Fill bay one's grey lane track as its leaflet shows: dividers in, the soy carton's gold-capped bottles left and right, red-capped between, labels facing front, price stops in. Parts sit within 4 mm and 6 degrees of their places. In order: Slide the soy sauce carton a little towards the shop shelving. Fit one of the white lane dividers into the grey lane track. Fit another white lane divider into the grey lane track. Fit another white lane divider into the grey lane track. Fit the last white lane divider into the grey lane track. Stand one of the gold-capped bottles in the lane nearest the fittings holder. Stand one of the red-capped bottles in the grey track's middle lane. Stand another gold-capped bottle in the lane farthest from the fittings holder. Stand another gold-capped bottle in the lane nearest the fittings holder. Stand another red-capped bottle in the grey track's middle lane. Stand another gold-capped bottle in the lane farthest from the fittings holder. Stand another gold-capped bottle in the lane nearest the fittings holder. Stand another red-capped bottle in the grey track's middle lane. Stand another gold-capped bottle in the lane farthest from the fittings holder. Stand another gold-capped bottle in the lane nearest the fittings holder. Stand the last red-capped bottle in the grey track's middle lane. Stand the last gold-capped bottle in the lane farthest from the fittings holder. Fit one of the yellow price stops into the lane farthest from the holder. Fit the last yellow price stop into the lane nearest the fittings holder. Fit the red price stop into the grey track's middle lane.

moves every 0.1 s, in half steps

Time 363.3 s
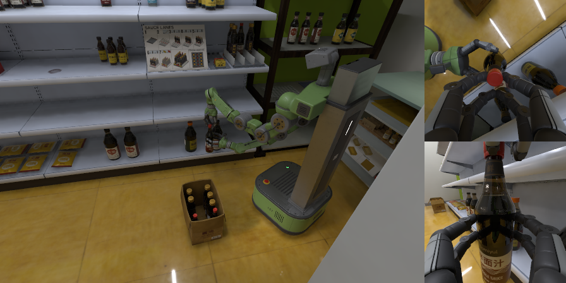C536 R501760614411500545545500589062t518462647i518540647m482539647r482461647e623719584 L502730619501600500411501545020t518517646i518481647m482497646r482506646e555689567

Rt500523494i500465490m500466490r500533490
Rt501536486i500448477m500449477r500550478
Rt501537486i500448477m500448477r500550478
hold
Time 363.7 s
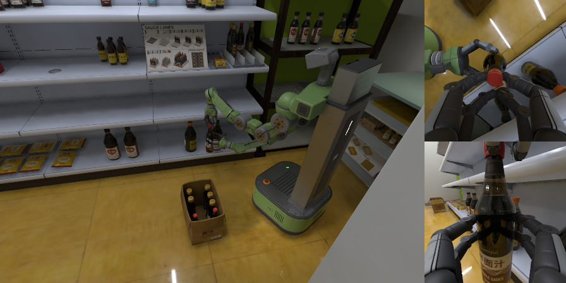C536 R501760614411500545545500589057t519465646i518538646m482538646r482464646e623719584 L502730619501600500411501545020t518517646i518481646m482497646r482506646e555689567

Rt500535487
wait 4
R504494499
hold
hold
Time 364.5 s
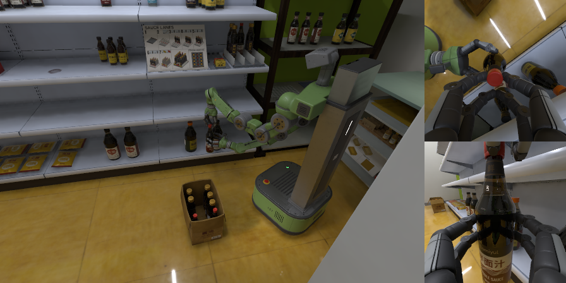C536 R501760614411500545545499589057t519465646i518538646m482538646r482464646e623719584 L502730619501600500411501545020t518517646i518481646m482497646r482506646e555689567

R503494500
hold
L503498500t500483493i500526489m500524486r500477487
Lt500494498i500509497m500509496r500492496
Lt500501500i500499500m500499500r500501500
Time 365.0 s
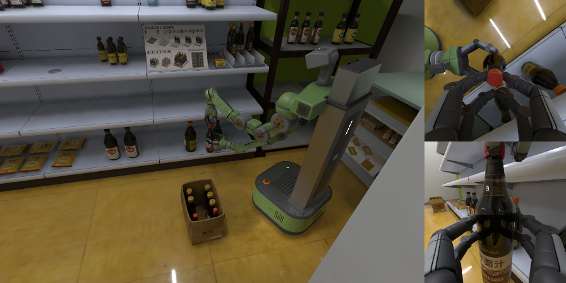C536 R501760614411501545545499589057t518465646i518538646m482538646r482464646e623719584 L502730619501600500411501545022t518518647i518480647m482496647r482507646e555689567

Lt500501500i500499500m500499500r500501500
L503496497t500502500i500499500m500498500r500501500
L503498497500500500500t500502500i500499500m500498500r500501500
R502490499500500503500 Lt500505500i500496500m500494500r500507500
Lt500510500i500489499m500483500r500517500
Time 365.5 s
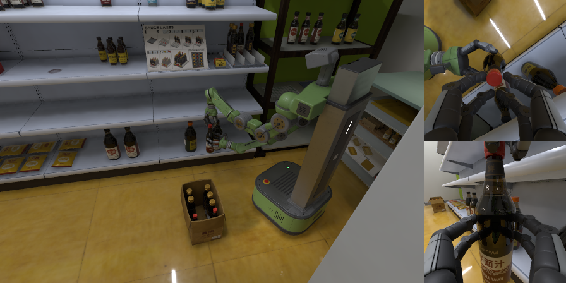C536 R501760614411501545545500589057t518465646i518538646m482538646r482464646e624719584 L502730619501600500411501545027t518520647i518477647m482493647r482509646e555689567

Li500489499m500480500r500517500
Lt500504500i500494500
Lt500499500i500501500
Li500504500
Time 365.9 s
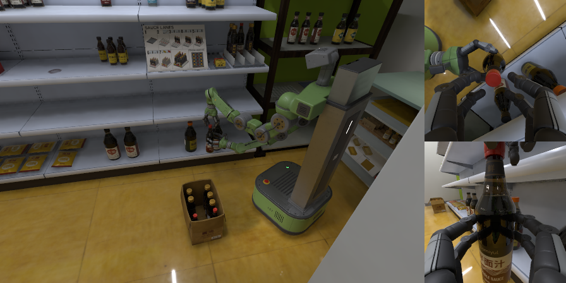C536 R501760614411500545545500589057t518465646i518538646m482538646r482464646e624719584 L502730619501600500411501545045t518529647i518468647m482474647r482526646e555689567

L503496500i500505500
L503486500
L503476497
L503458497e500462500
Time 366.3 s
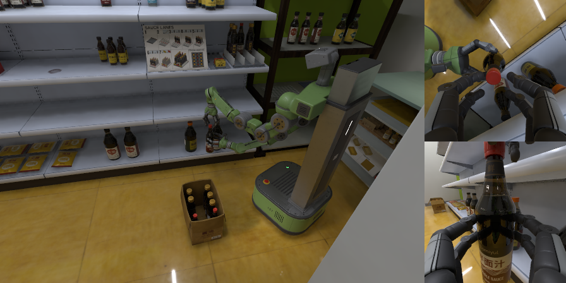C536 R501760614411500545545500589057t518465646i518538646m482538646r482464646e623719584 L502728619501600500411501545039t518527647i518472647m482472647r482527646e555687567

L502448499e498448501
R512492495e520518499 L503452500e498456501
R527494488 L503470497
R549494478 L501488492500498500500
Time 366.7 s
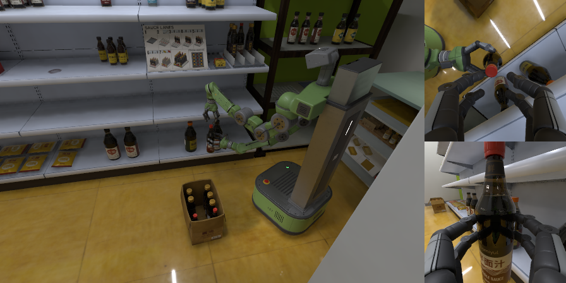C536 R504760613411501545545500589057t518465646i518538646m482538646r482464646e628723584 L502720619501600500411501545039t518527647i518472647m482472647r482527646e555679567

R565476469 L496504480500496500500
R579462471 L492522462500492500500
R580436481501504502500 L485532447501490502500
R565412501501506502500e553518498 L478546430500486500500e503530456
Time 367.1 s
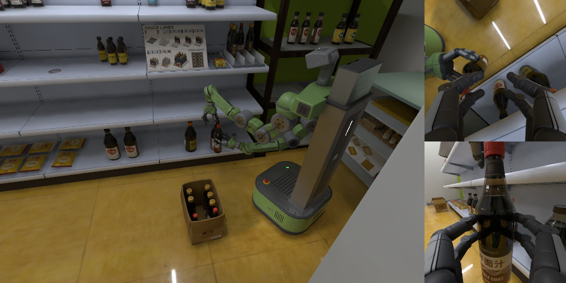C536 R519753607411501546546500589057t518465646i518538646m482538646r482464646e650734582 L499724612501600500408500540039t518527647i518472647m482472647r482527646e555683563

R546396521501506504500 L475552417498484501500
R537386532501506504500 L474556412498484501500
R536388535501508502500 L474558412500484500500
R535386533501508502500 L473556414500482500500
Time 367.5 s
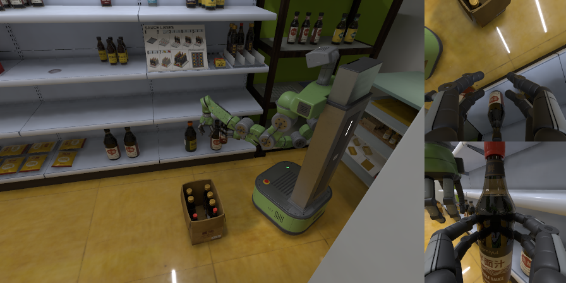C536 R528732613413501550550500587057t518465646i518538646m482538646r482464646e660733583 L493736593501600500404501529039t518527647i518472647m482472647r482527646e556691552

R535390533501508502500 L473556414498482501500
R535388533501508502500 L474556412500482503500
R535388533501508502500 L474556412500482503500
R535388533501510502500 L474556412499482506500
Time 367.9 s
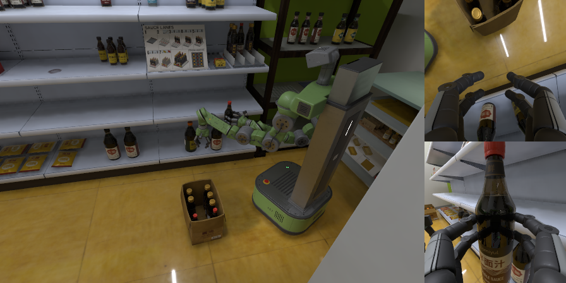C536 R536709620416501554554500584057t518465646i518538646m482538646r482464646e663730584 L487749575500600500401500516039t518527647i518472647m482472647r482527646e556700543

R535390533501510502500 L475556414498482507500
R535390530501508502500 L475556414499482508500
R537390532501508502500 L474556412499482508500
R537390532500510503500 L474556412499480511500
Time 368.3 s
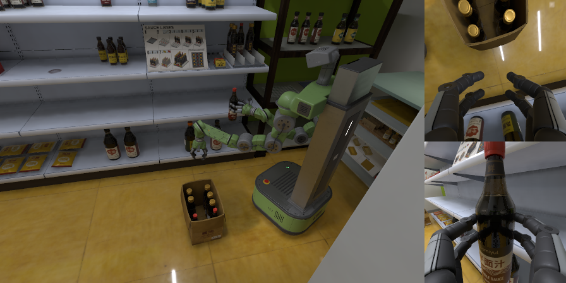C536 R542690626419501559559500581057t518465646i518538646m482538646r482464646e660725585 L482760559496600500400496504039t518527647i518472647m482472647r482527646e557708534

R537390532500510503500 L474556415499480514500
R537392532501508502500t500535487i501448477m501449477r501549479 L475556414497480515500
R537390532501508502500 L475554414497480518500
R537390532500510500500 L475554414497478518500
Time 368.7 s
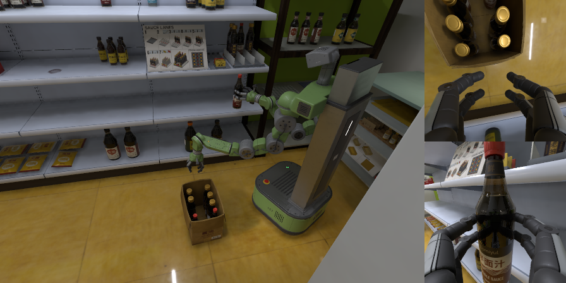C536 R550665634423500564564500577057t518465646i518538646m482538646r482464646e654718587 L475774538486599497402486487039t518527647i518472647m482472647r482527646e560715527

R538390531500510500500i501448477m501448477r501549479 L475554417497478518500
R538392531501510502500 L477548425497482518500
R537392532501510502500i501448477m501448477r501549479 L482540437498486517500
R538390531500510503500i501448477m501448477r501549479 L487526456497490513500
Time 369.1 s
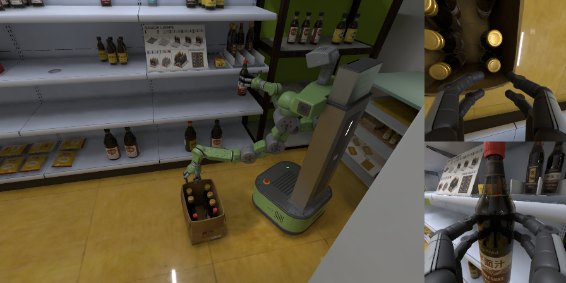C536 R558643641428500569569500572057t518465646i518538646m482538646r482464646e645706590 L470785521476597493407475475039t518527647i518472647m482472647r482527646e562720522

R538390531500508500500i501448477m501448477r501549479 L492514475498494507500
R538392531500508500500i501448477m501448477r501549479 L497504490498496504500
R538392531501510502500i501448477m501448477r501549479 L500500497500498503500
R538392531501510502500i501448477m501448477r501549479e456426526 L501498502e503504500
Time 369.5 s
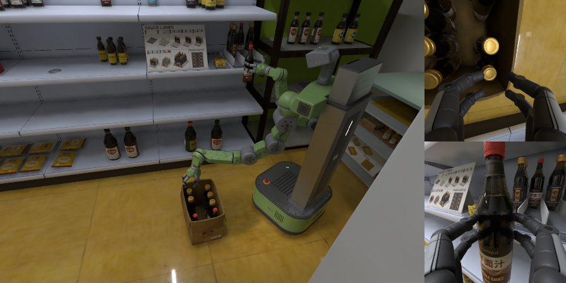C536 R565620648433500574574500567057t518465646i518538646m482538646r482464646e637691594 L469787518473596491408472472039t518527647i518472647m482472647r482527646e563721521

R540394532501508502500i501448477m501448477r501549479e456424531 Le500508500
R536412538501506502500i501448477m501448477r501549479
R534434542i501448477m501448477r501549479
R528458537500502500500i501448477m501448477r501549479
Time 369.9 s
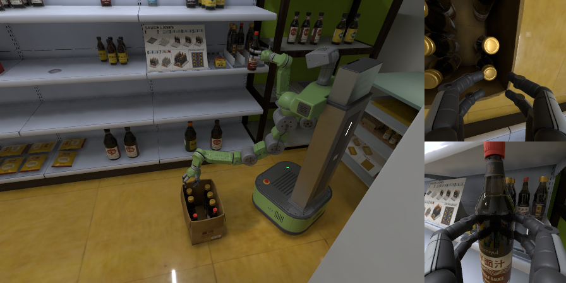C536 R572602657436500577577500564057t518465646i518538646m482538646r482464646e631677602 L469787518473596492408472472039t518527647i518472647m482472647r482527646e563722521

R520476525i501448477m501448477r501549479
R510490512i501448477m501448477r501549479
R505494503i501448477m501448477r501549479
Ri501448477m501448477r501549479
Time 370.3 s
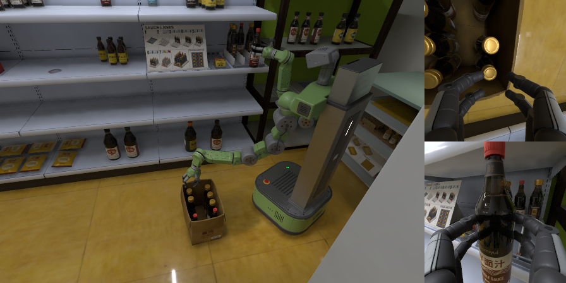C536 R575600660436500577577500564057t518465646i518538646m482538646r482464646e631674605 L469787518473596492408472472039t518527647i518472647m482472647r482527646e563722521

Ri501448477m501448477r501549479
Ri501448477m501448477r501549479
Ri501448477m501448477r501549479
Ri501448477m501448477r501549479
Ri501448477m501448477r501549479
Ri501448477m501448477r501549479
Ri501448477m501448477r501549479
Ri501448477m501448477r501549479
R503498497i501448477m501448477r502549479
Ri501448477m501448477r502549479
R504496499i501448477m501448477r502549479
Ri502448477m502448477r502549479
Ri502448477m502448477r502549479
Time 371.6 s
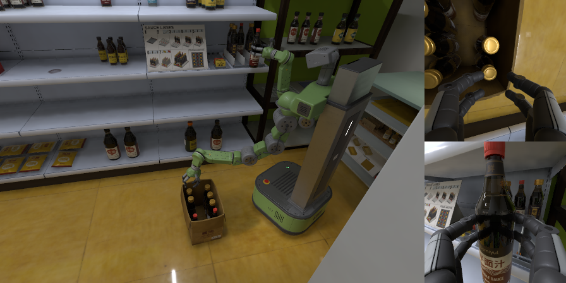C536 R575600660437500577577500563057t518465646i518538646m482538646r482464646e631675604 L469787518473596492408472472039t518527647i518472647m482472647r482527646e563722521

R503496503i502448477m502448477r502549479 L500502500500500503500
R499496514501502502500i502448477m502448477r502549479 L500512500498500510500
R494494534i502448477m502448477r502549479 L503526500496500517500
R489494556501502502500i502448477m502448477r502549479 L504542502492500522500
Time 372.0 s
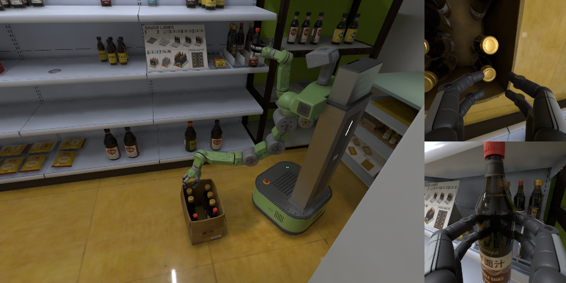C536 R574600663437500578578500563057t518465646i518538646m482538646r482464646e631674606 L468789518469594490410467472039t518527647i518472647m482472647r482527646e566724522

R486496571i502448477m502448477r502549479 L503546500494500521500
R484496581503502500500i502448477m502448477r502549479 L503542500496500514500
R485496585i502448476m502448477r502549479 L500536500
R485496585501500502500i502448476m502448477r502549479 L501536502
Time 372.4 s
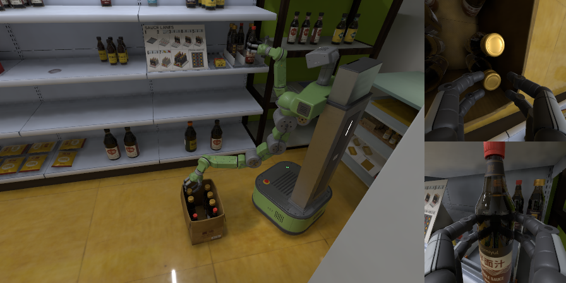C536 R570600678438499579579499562057t518465646i518538646m482538646r482464646e631672616 L468799518458590487414456474039t518527647i518472647m482472647r482527646e570728522

R485502585i502448477m502448477r502549479 L503530500503500497500
R485508585i502448477m502448477r502549479 L506522501505500488500
R485512585i502448477m502448477r502549479 L504508499506500479500
R485510585i502448477m502448477r502549479 L506500501508500472500
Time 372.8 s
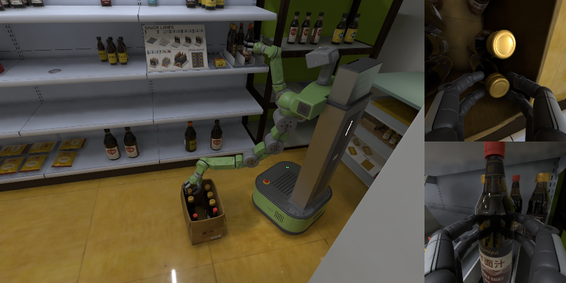C536 R565602697438499579579500562057t518465646i518538646m482538646r482464646e631670626 L469805519464592489412462473039t518527647i518472647m482472647r482527646e565726522

R485504582i502448477m502448477r502549479 L506494501510500468500
R487498578i502448477m502448477r502549479 L506492501512500467500
R490494566i502448476m502448477r502549479 L506492501510500471500
R494494549i502448476m502448477r502549479 L504492499506500476500
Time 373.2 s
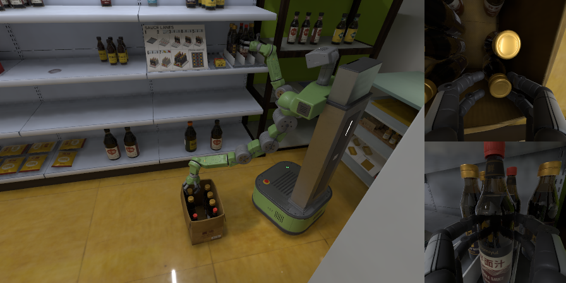C536 R561604717438499578578500562057t518465646i518538646m482538646r482464646e632666634 L471804519487599496405487471039t518528647i518472647m482472647r482527646e552718521

R498496535i502448477m502448477r502549479 L503494500506500485500
R497498528i502448477m502448477r502549479 Lt500500499r500501501
R498502520i502448477m502448477r502549479
R502506509i502448476m502448477r502549479
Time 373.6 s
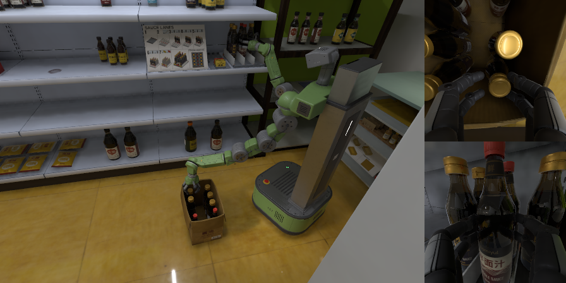C536 R559605724438499578578500562057t518465646i518538646m482538646r482464646e632664637 L471804519494600499405493471039t518528646i518472647m482472647r482527647e548715520

R504504499i502448476m502448477r502549479 Lr500501500
Ri502448477m502448477r502549479 Lt500499500
Ri502448477m502448477r502549479 L502496499499500498500
Ri502448476m502448477r502549479
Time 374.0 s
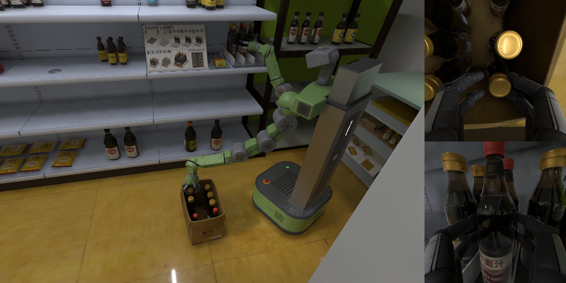C536 R559606724438498579579500562057t518465646i518538646m482538646r482464646e632665637 L471804519494600498405494471039t518528646i518472647m482472647r482527647e548715520

Ri502448476m502448477r502549479
Ri502448476m502448477r502549479 Lr500502500
Ri502448476m502448477r502549479 Lt500499500
Ri502448476m502448477r502549479
Ri502448476m502448477r502549479
R503500500t500518496i501471493m501471493r501527494 L500498500t500501500i500506500m500506500r500500499
Rt499500500i500499500m500499500r500501500 Li500511500m500512500
Rt500499500i500501500m500501500r500499500 Li500512500m500512500
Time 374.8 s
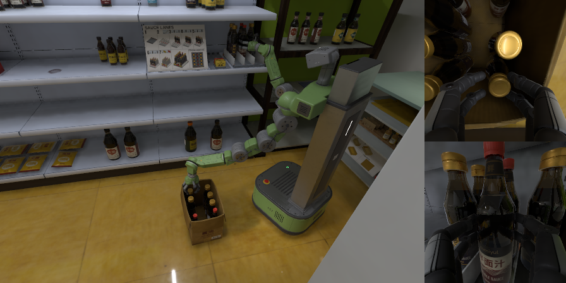C536 R559606724438498578578499562059t518464646i518538647m482538646r482463646e632665637 L471804519494600498405494471035t518528646i518477647m482477647r482526646e548715520

Rt500499500i500501500m500501500r500499500 Lt500493498i500508497m500508497r500491498
Rt501499500i500501500m500501500r500499500 Lt500478493i500523488m500523488r500471489
Rt500498500i500502500m500502500r500499500 Lt500467485i500536475m500536475r500456476
Rt500493500i500506500m500506500r500494500 Lt500469484i500539472m500537474r500457473
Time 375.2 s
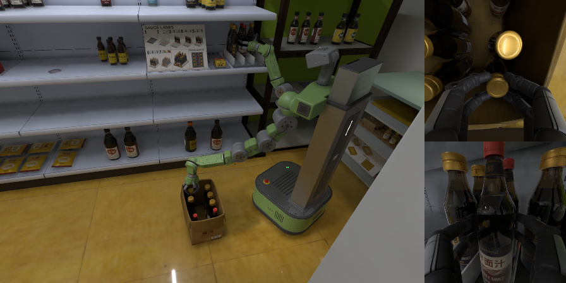C536 R559606724438499579579500562064t518461646i518541647m482541646r482461646e632665637 L471804519494600498405494471019t519521645i518485644m482487644r482519644e547715520

Rt500494500 Li500539473r500460475
Ri500503500m500503500 Lt499472486m500535476
hold
Ri500499500m500499500
hold
L500488500
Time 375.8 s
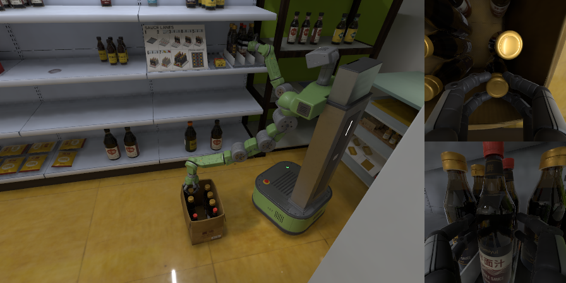C536 R559606724438499579579500562073t518456646i518545647m482545646r482456646e632665637 L471804519495600498405494471018t520519644i518485644m482488643r482517644e547715520

L501478502
R508500494 L497456500500500500500
R514498486t500498501 L490432498502500499500
R527496470 L486408496503498495500
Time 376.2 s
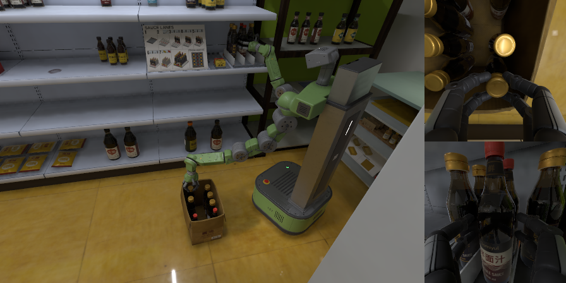C536 R561606721438499578578500562074t518455647i518545647m482545646r482456646e632666636 L470796519496600499405496470018t520519644i518485644m482488643r482517644e548714520

R543494452497500500500t500501500 L486392496504498492500
R551490437 L486382496502494493500
R555484426 L492378496500490497500
R555478416 L497376500500488500500
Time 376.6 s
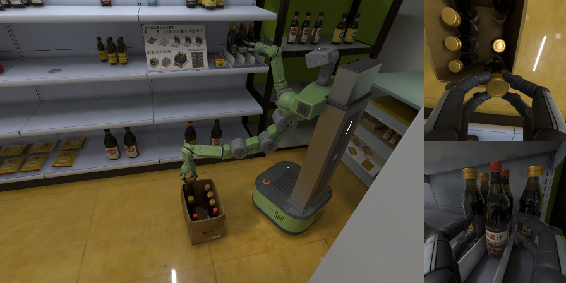C536 R571604707438499578578500562073t518456647i518545647m482545646r482456646e635671632 L469773518500600500406500465018t520519644i518485644m482488643r482517644e546707519

R554472406t500499500 L500374500500488500500
R552468400 L499374498502488499500
R551466398 L499376498502488499500
R549468400 L500376500500488500500
